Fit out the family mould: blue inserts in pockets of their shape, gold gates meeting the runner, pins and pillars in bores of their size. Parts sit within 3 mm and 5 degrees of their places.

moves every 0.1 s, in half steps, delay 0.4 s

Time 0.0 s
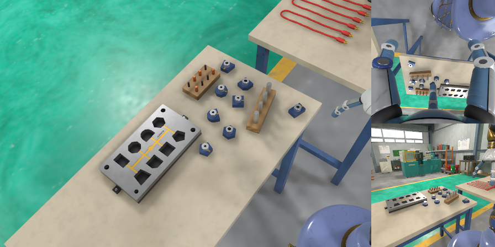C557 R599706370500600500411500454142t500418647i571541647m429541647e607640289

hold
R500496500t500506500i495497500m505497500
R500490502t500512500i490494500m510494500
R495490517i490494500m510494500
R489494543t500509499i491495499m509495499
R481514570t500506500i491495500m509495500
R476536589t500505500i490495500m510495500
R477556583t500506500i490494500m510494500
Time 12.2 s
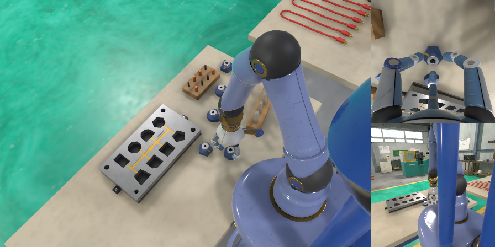C557 R512771394500600500435500424043t500471647i526515647m474515647e530633369

Rt500515494i481489490m518490490
Rt500523488i471484481m529484481
R500490500i471483479m529484479
R493476503500504500500i472484480
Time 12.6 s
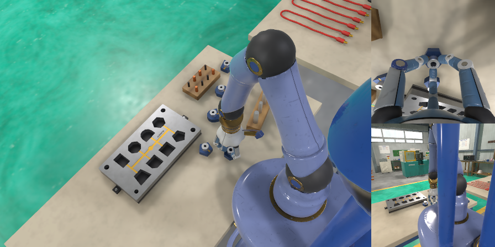C557 R512774394500600500435500424022t500481646i517510646m484509645e529634371

R471450514500520500500t500524486i472483478m530484478
R445428528500538500500t500526484i469481475m533482475
R412430545500560500500t500529481i466479470m536481470
R386446557500578500500t500530480i464478468m538480467
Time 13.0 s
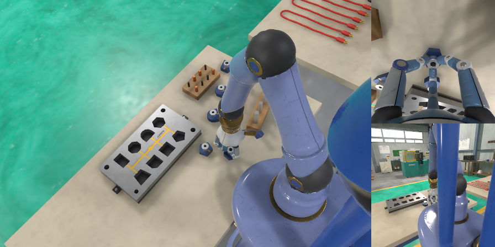C557 R512773394500600500435500424019t500483646i515509646m484508646e529634371

R372470563500586500500
R372488565502588500500
R372500565502590500500e404558517
R372504565502590502500e402568517
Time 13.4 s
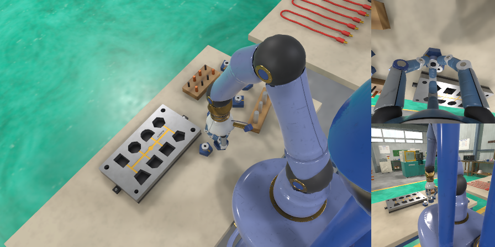C557 R501760400500600500418500443018t500483645i515509645m484508645e531631364

R375508561502586502500
R385512559502580502500
R414516545502560502500
R445516530502538502500
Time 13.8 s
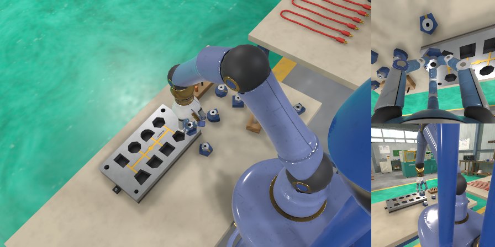C557 R475757414501600500400501504018t500483645i514510645m485508645e513640367

R475510514501520504500
R493504507
R502500502502500502500
hold
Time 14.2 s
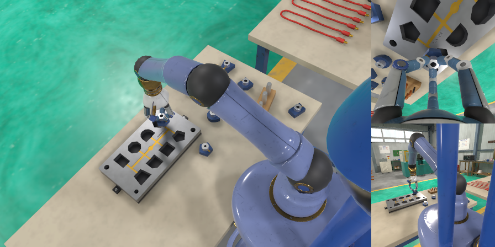C557 R451759425502600499417502556018t500483645i514510645m485508645e496657371

hold
hold
hold
R500502500502488502500i465477468m538481467
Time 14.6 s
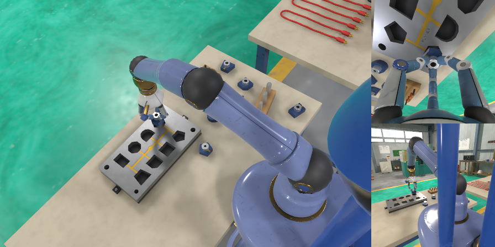C557 R448761427500600500423500563018t500483645i514510645m485508645e494660372

R502506498502476502500
R502508498502478502500
R500508498500486502500
R500508500
R500506500500498500500
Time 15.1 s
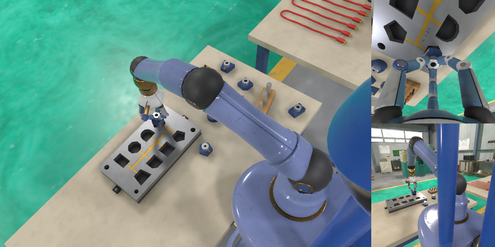C557 R448761427499600500420499561018t500483645i514510645m485508645e495659372

R502506500
R500508500
R500510500
R500512500
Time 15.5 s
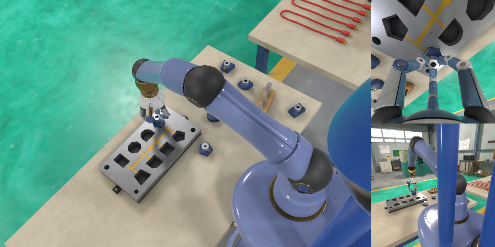C557 R448764427498600500414498551018t500483645i515509645m485509645e495660374

R502514500
R500514500
R500510500
R500504500
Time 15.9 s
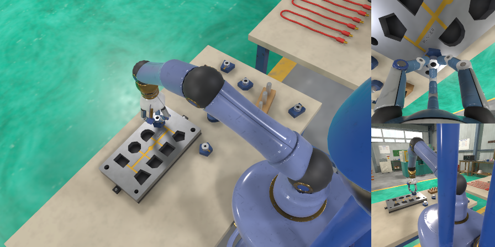C557 R448766427498600501414498551018t500483645i515509645m485509645e495661374

hold
hold
R500498500
hold
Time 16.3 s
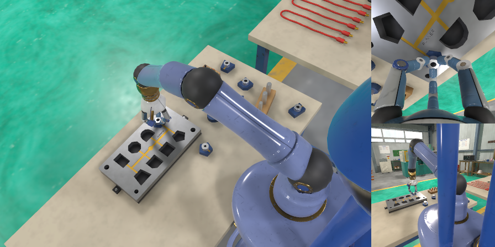C557 R448769427498600501414498551018t500483645i515509645m485509645e494662375

R500500500t500523487i471481478m531485477
Rt500508496i489493494m512494494
R500500500t500499500i500500501m500500501
Rt500499500i501500500m499501500
R502498500t500499500i501501500m499501500
R502488500t500499499i501501499m499501499
R500476500t500494500i505503500m495503500
R502466498t500487501i512506500m489506500
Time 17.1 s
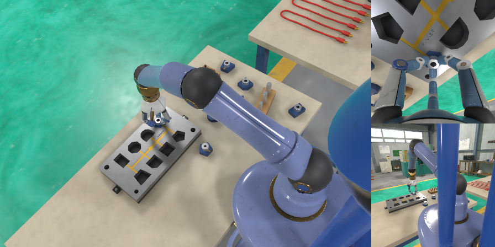C557 R448769427498600501414498551022t500481646i516510646m483509646e494662375

R506466501t500483501i515508500m486508500
R528478504i512506500m489507500
R555490509
R589498514
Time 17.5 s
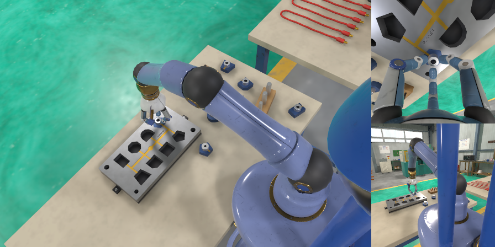C557 R448766427498600501414498551029t500478645i519512646m480511646e494661374

R612500520
R626502522498500498500e547464510
R628502521499500496500
R622506520
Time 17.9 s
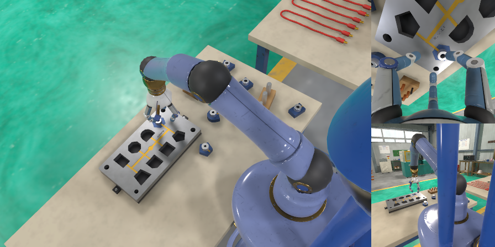C557 R456762428498600501414498551058t500463646i532519646m468519646e498656374

R615512518
R587516514
R555514509
R526510504
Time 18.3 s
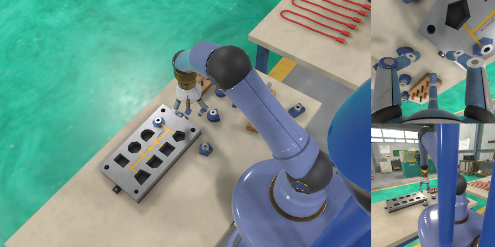C557 R482763432499600501414499551059t500462646i533519646m468519646e509648376

R510506502
hold
hold
hold
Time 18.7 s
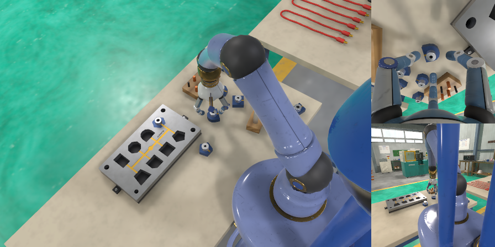C557 R499766435499600500414499551059t500462646i533519646m468519646e516645380

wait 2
R500512500t500505500i496497500m504497500
R500524500t500510500i491495500m509495500
R500530500t500511500i490494500m509494500
R500526498t500511500i490494500m510494500
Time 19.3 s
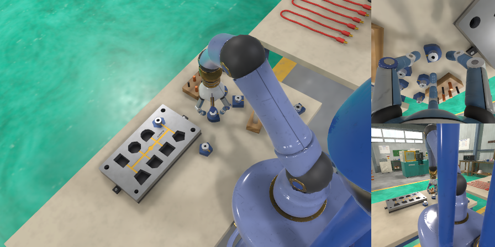C557 R499766435500600500414499551059t500462646i533519646m468519646e516645380

R500520498t500511500i490494500m510494500
R500512500i493496500m507496500
Rt500508497i489494495m510494495
Rt500501500i499499500m501500500
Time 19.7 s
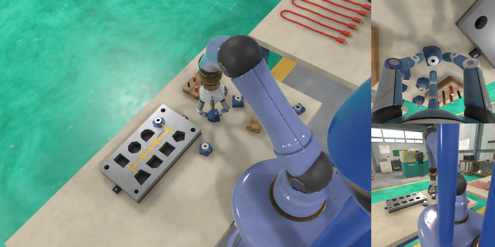C557 R499771435500600500414500551041t500472646i525514646m475514646e515647382

Rt500503499i496498499m504498499
Rt500515493i481489490m519489490
R500490500t500527484i467481475m533481475
R494476497500502500500t500531479i463478467m537479467
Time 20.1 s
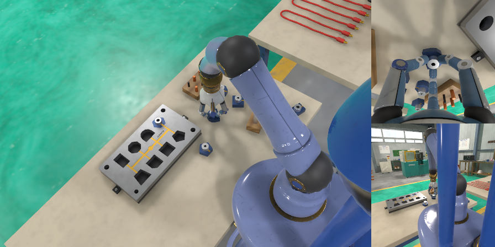C557 R499774435500600500414500551022t500481646i517509646m484509645e514649384

R473448490500510500500t500530480m536479468
R446426481500522500500
R415422472500534498500i463480468m535479469
R392434465500544498500
R381460459500550500500
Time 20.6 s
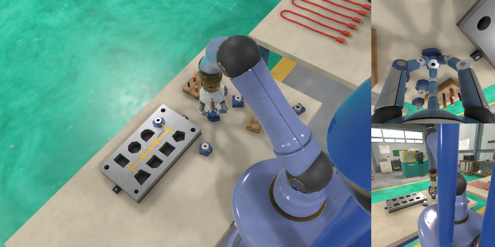C557 R499772435500600500414500551018t500483645i515508646m485509645e515648383

R379484458500552500500
R379500458500552500500
R377506458500550502500e434548467
R381512461500548502500
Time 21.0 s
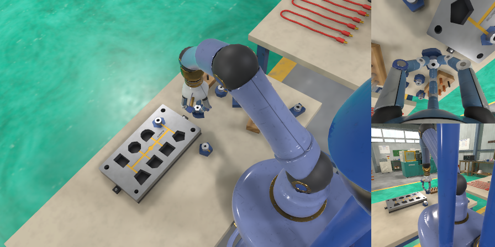C557 R482757429500600501428500569018t500484645i515509646m485509645e511644371

R391518462500546502500
R417522473500536502500
R448520482502522502500
R477514492502510502500
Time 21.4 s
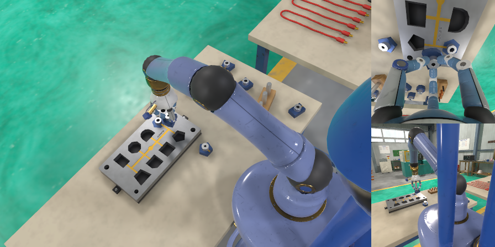C557 R456756421501600500459500591018t500484645i515509646m485509645e498652364

R494506499500504502500
hold
R502498502
hold
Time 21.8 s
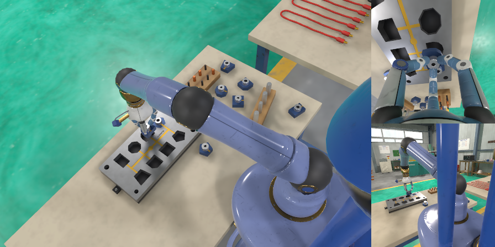C557 R438760415501600500483500599018t500484645i515509646m485509645e488662361

hold
hold
hold
R500502500502502502500
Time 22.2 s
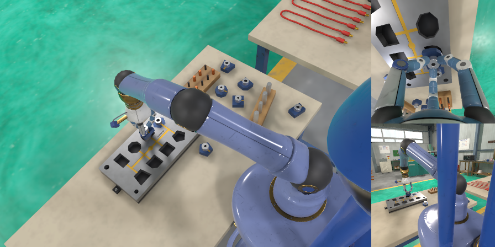C557 R437761414500600500485500599018t500484645i515509646m485509645e488663361

R500506500503506505500
R500508500
R500508498502504502500t500528482i464479467
R500508500
R500506500
R502506500
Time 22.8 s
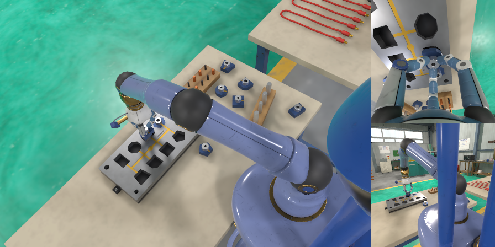C557 R437763415498600501488499599018t500484645i515509646m485509645e488663360

R500506500
R500508500
R500512500
R500514500
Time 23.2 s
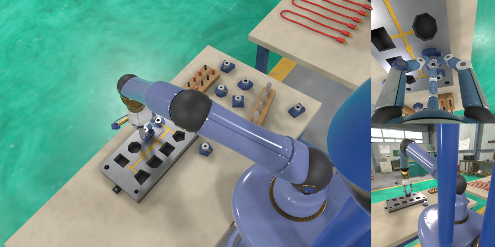C557 R437765415498600502489498599018t500483645i515509645m485509645e487663360

R500514500
R500510500
R500506500
hold
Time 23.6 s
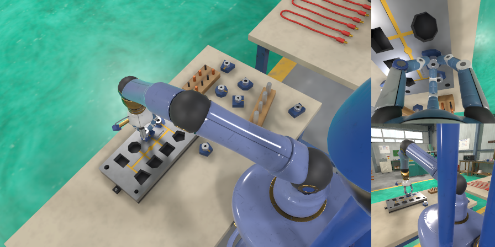C557 R437767415498600502489498599018t500483645i515508645m485509645e487665361

hold
R500500500t500522487i471483477m528482478
R500502500t500508496i489494494m511493494
R500500500t500499500i500500501m500500501
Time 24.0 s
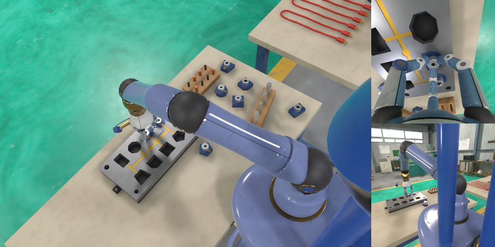C557 R437770415498600502489498599018t500483645i515508645m485509645e486666361

R500498500t500499500i501501500m499501500
R500488498t500499500i501501500m499501500
R502478500t500499499i501501499m499501499
R502466500t500494500i505503500m495503500
R508464503t500487501i511506500m489506500
R525476518t500483502i514508501m485508501
R549490536
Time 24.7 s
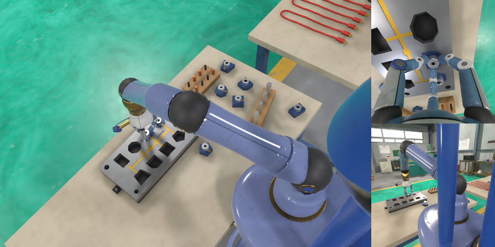C557 R437768414498600502489498599023t500481645i517510646m483510646e486665361

R578498557
R604500573498500498500i503502500e530478539
R615500581t500499500i502501500e533482546
R615500581m499501500e535486550
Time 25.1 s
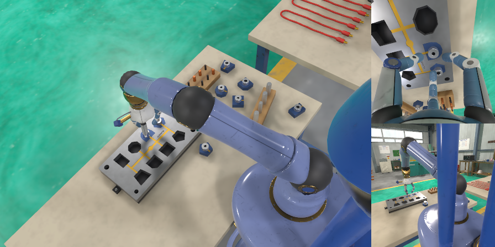C557 R441762417497600502489498599049t500467646i528516646m472516646e489661361

R615498581
R616498583500500498500
R616502583
R614502583498500498500
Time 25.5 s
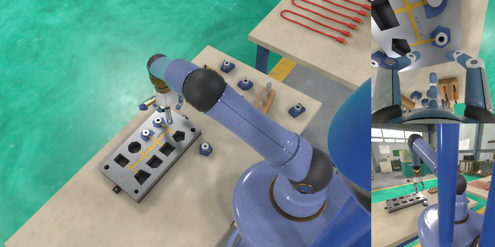C557 R462762432498600501489499599059t500463647i532518647m468518646e495657369

R611506581
R604512573
R578516555500500498500
R549514534
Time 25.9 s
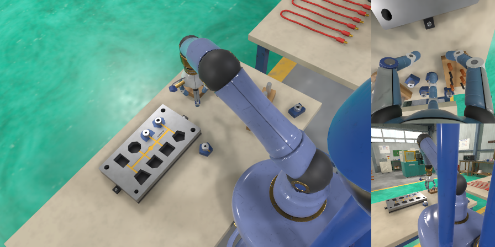C557 R487763449499600501488499599059t500462647i533519647m467519646e504655381

R524510516
R507504505
hold
R498500500
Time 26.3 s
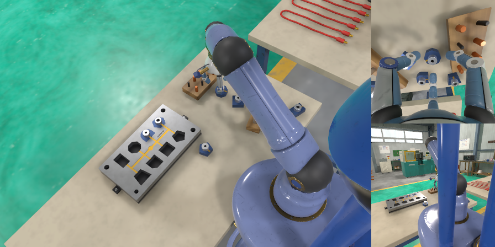C557 R507765463500600500488500599059t500462647i533519647m467519646e512658393

hold
hold
hold
R500512498t500506500i495497500m505497500
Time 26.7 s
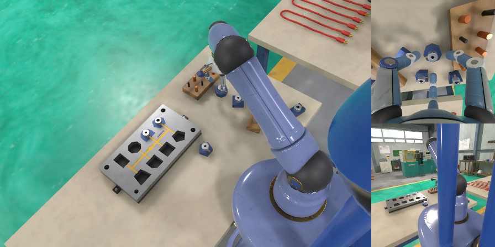C557 R508766464500600500488500599059t500462647i533519647m467519646e513660395

R502526498t500511500i490495500m509495500
R502530498t500512500i489494500m510494500
R502528500t500512500i489494500m510494500
R500520500t500512500i489494500m510494500
R500512500t500505500i495497500m509495500
Rt500505500i495497500m504497500
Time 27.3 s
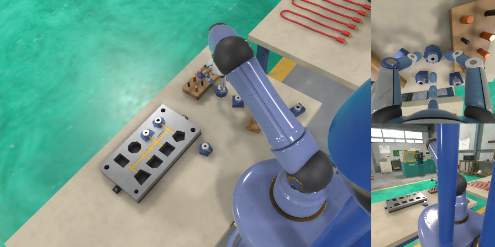C557 R508769464500600500488500599051t500467647i529517647m471517646e513661396

Rt500502499i499499499m501500499
Rt500512495i486492493m512493493
Rt500521489i475485483m524486484
R500492500i476486484m523486485
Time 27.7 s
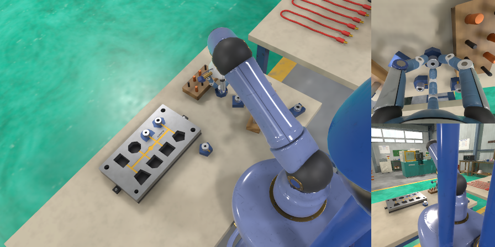C557 R509773464500600500488500599024t500480647i517510647m482510647e512663398

R495476495i477486485m522487486e494490487
R475448480500502500500t500520489i477486484m524487485
R449422462500504500500t500522487i474484481m527485482
R421412439500506500500t500524486i472482479m529484480
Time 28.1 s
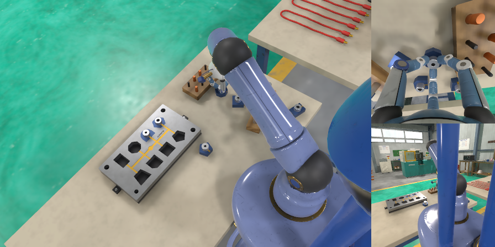C557 R509773464500600500488500599019t500483646i515509646m484509646e512663398

R401422421500508500500t500525485i471481477m531483478
R388452413500510500500t500526484i470481476m531482476
R386478413498510500500m531483477
R384492413498508500500e455504438
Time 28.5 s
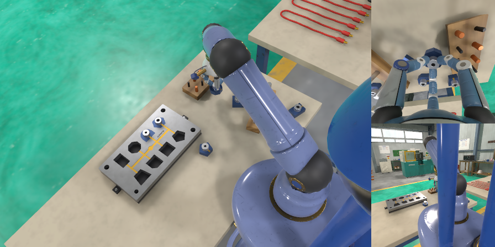C557 R501762459500600500490500600019t500483646i514509646m484509645e511658391

R385496411498508500500
R387498411500508500500
R386500413500508500500
R386500413500510500500i470480476
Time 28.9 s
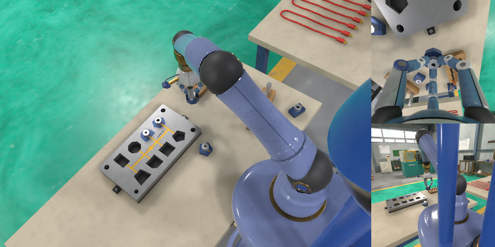C557 R478753441500600500497500600019t500484646i514509646m484509645e505651375

R387504411500510500500
R392514416500508502500
R399524421500508502500
R424530441
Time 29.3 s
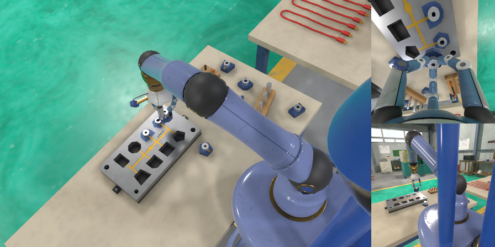C557 R453753422500600500503500600019t500484646i514509646m484509645e496654363

R451528462500504502500
R478518484
R492508497
hold
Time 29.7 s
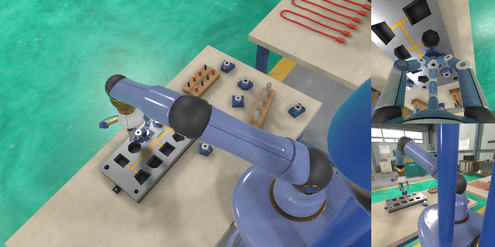C557 R431757405501600500510500600019t500484646i514509646m484509645e487662355

R502498500
hold
hold
hold
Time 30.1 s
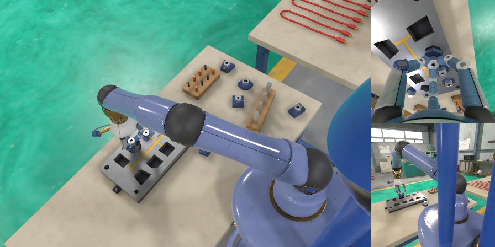C557 R426761402500600500511500599019t500484646i514509646m484509645e484666353

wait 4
R502502500500492500500
R500506500498486502500
R500508500498486502500
R500508500500490500500
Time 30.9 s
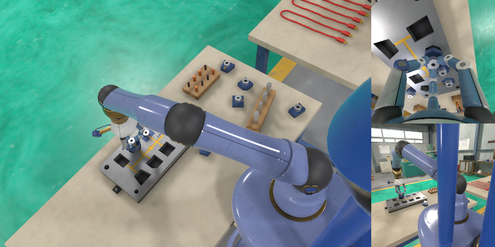C557 R426761402500600500511500599019t500484646i514509646m484509645e484666353

R500506500500496500500
R500506500
R500506500
R500506498e495508493
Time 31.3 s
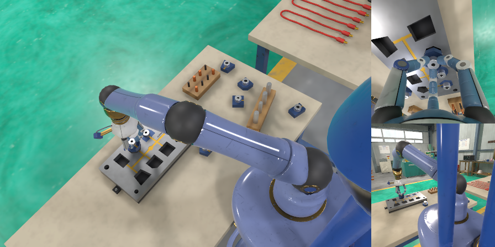C557 R426763402499600499503501600019t500484646i514509646m484509645e484666355

R500508498
R502512500
R502514500
R502514500
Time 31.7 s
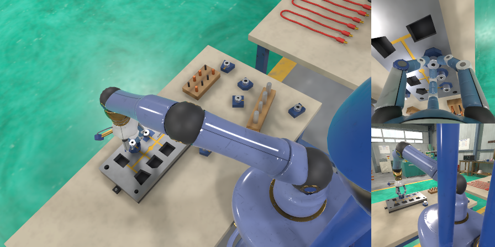C557 R426765402499600499502501600019t500484646i514509646m484509645e484667355

R500510500
R500506500
hold
hold
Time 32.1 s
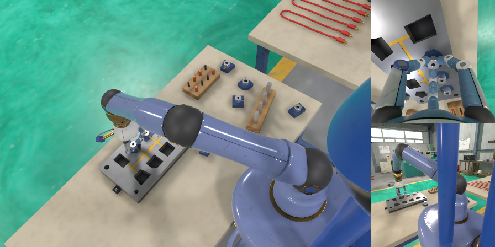C557 R426768402499600499502501600019t500484646i515509646m484509645e483669354

R502500500t500520489i476484483m525486484
Rt500507497i491494496m509495496
Rt500499500i501500500m499500500
R500496500t500499500i501501500m499501500
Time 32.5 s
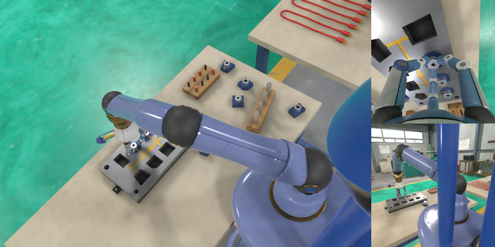C557 R426770402499600499502501600019t500484646i515509646m484509645e482670355

R500488500t500499500i501501500m499501500
R502476500t500498499i501501499m499501499
R510466504500498500500t500494500i505503500m495503500
R524464512500496500500t500488500i510505500m490506500
R556476529500492500500t500484501i515508501m485508501
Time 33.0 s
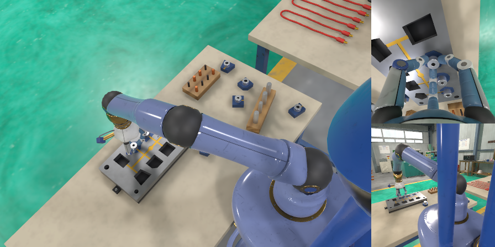C557 R426769402499600499502501600023t500481646i517510646m482510646e482670354

R588490544500488500500t500487501m489506501
R611498556500486500500t500492500
R622498562500486498500
R626500563500484498500
